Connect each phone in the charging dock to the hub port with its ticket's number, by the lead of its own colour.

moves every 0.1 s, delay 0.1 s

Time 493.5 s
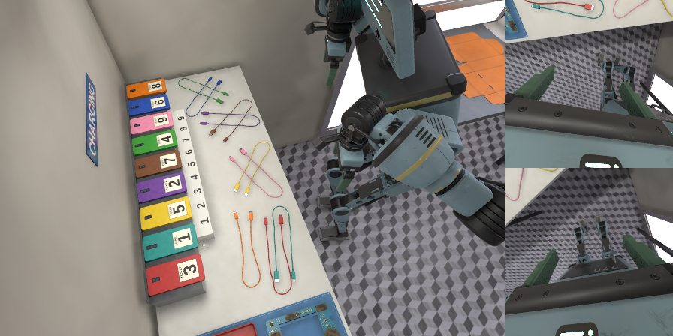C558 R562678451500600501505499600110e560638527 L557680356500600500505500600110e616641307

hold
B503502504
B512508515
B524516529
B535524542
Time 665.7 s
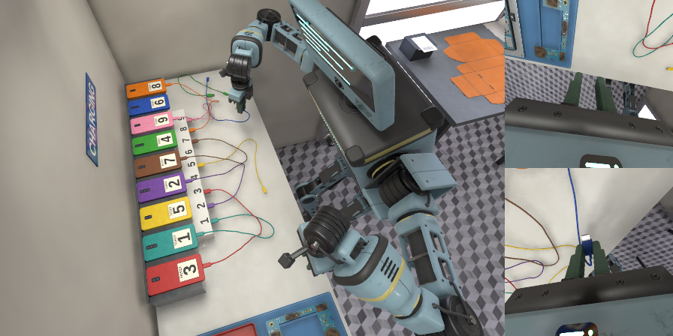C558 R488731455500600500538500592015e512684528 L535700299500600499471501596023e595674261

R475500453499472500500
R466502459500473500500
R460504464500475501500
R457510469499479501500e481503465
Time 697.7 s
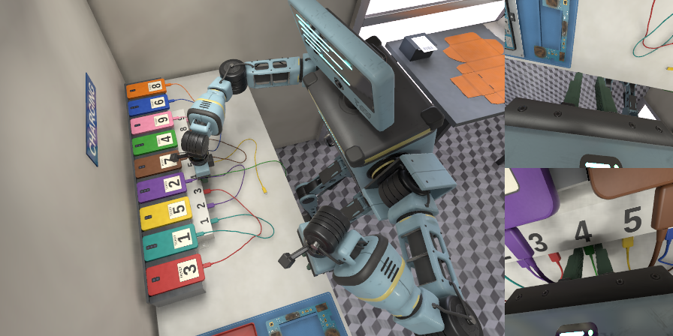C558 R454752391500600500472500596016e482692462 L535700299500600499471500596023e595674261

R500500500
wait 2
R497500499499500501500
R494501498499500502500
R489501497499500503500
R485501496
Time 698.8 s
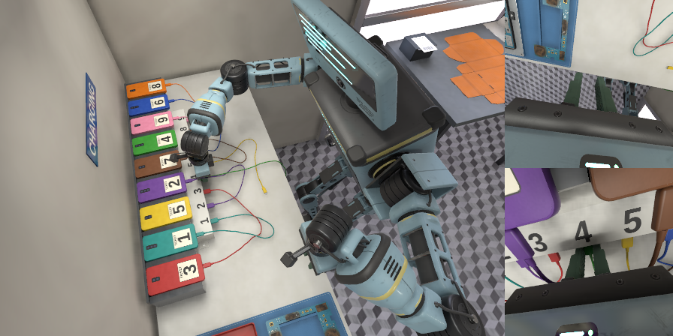C558 R454752391501600501471500596015e482693461 L536699299499600499472501596023e595674261

R499500499
R499500499
hold
hold
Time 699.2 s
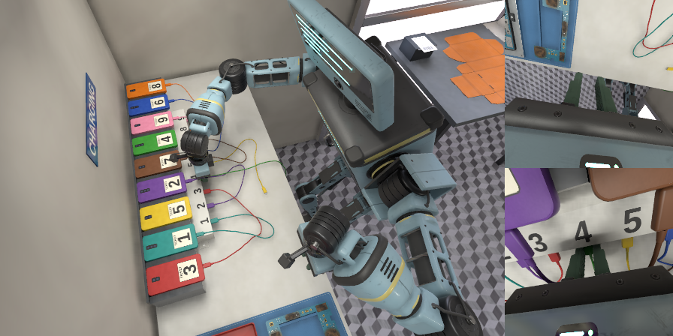C558 R454752391501600500471500596015e482692462 L535700299500600499471500596023e595674261

R499500499500500500512
hold
hold
R499500500499501501500
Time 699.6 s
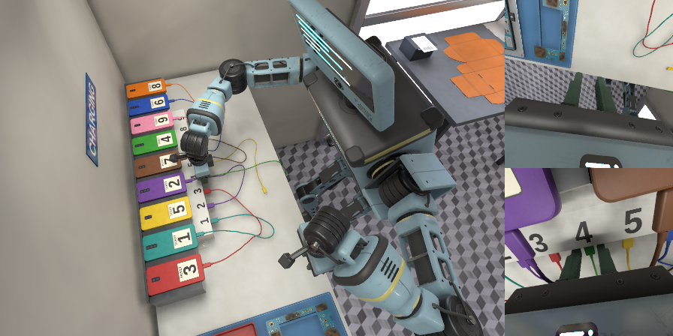C558 R454752390501600500471500596027e482692462 L535700299500600499471500596023e595674261

R500498500
R501488501500500500500
R501475501
R502463501
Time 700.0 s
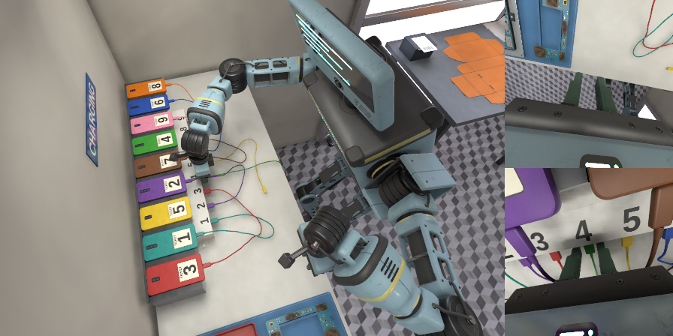C558 R454750391500600500472500596027e482691463 L535700299500600499471500596023e595674261

R506456502
R519463506e500479510
R533476510
R541493514
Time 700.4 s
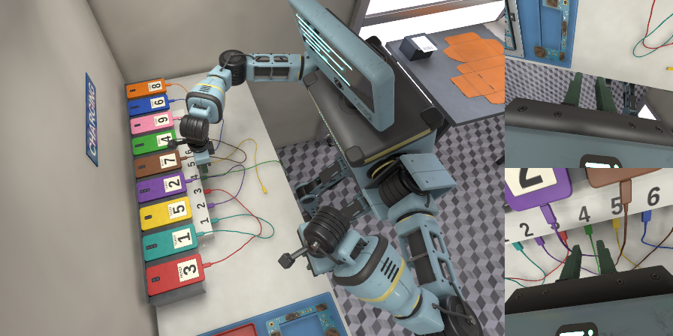C558 R458733392500600499471500596027e482682465 L535700299500600499471500596023e595674261

R545504515
R547511515
R547511515e502503518
R547512515e502503514
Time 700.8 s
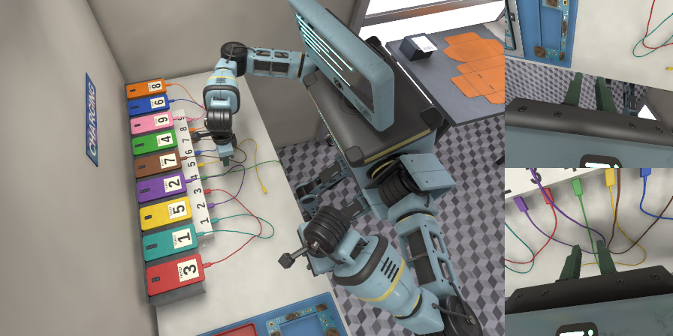C558 R477733398499600499472500596027e483683475 L535700299500600499471500596023e595674261

R547511515e502504512
R548511515
R548511515501500499500
R547512515
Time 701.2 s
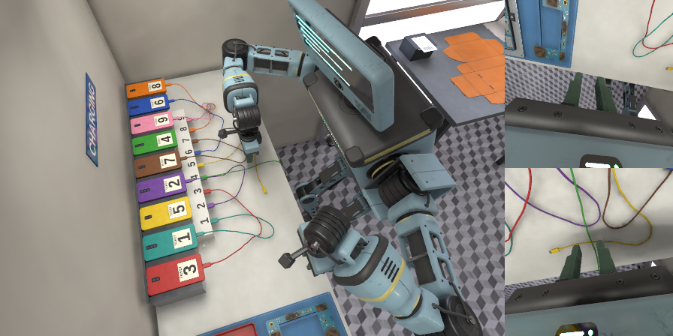C558 R498737404499600499472501596027e483684481 L535700299500600499471500596023e595674261

R544512514
R535513512
R524513508
R512509504
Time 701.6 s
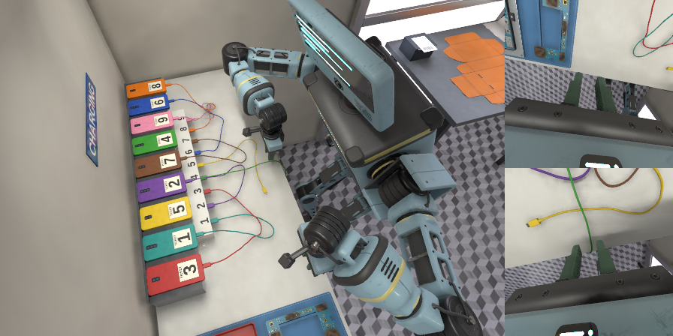C558 R516742410499600500472500596027e483688480 L535700299500600499471500596023e595674261

R504503501
hold
hold
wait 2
R499500499
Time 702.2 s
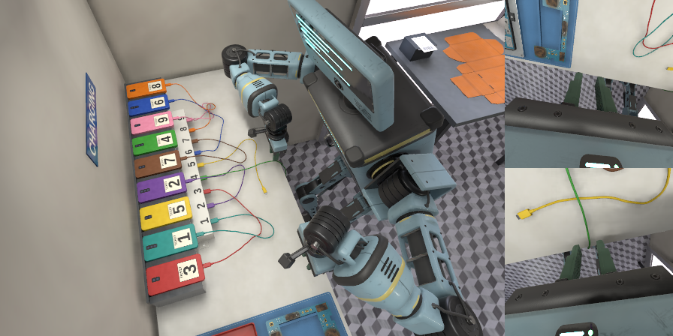C558 R519745411500600500471500596027e483689480 L535700299500600499471500596023e595674261

hold
hold
hold
R502508500e500501500
R504516501
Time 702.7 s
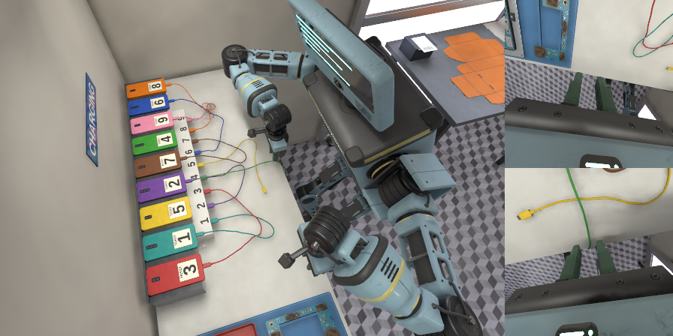C558 R519745411500600500472500596027e483689480 L535700299500600499471500596023e595674261

R504520501
R503522501
R502520500
R501517500
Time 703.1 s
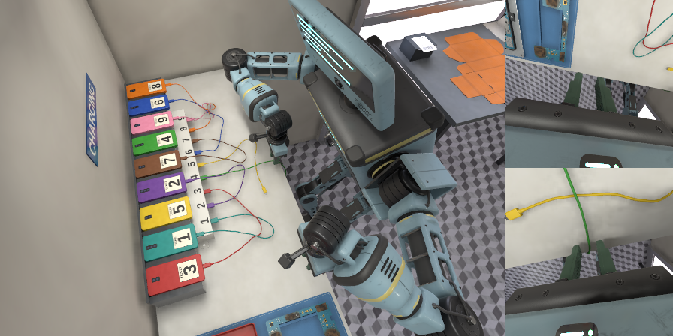C558 R521753411500600500471500596027e484694479 L535700299500600499471500596023e595674261

R500510500
hold
hold
R500500500500500500497
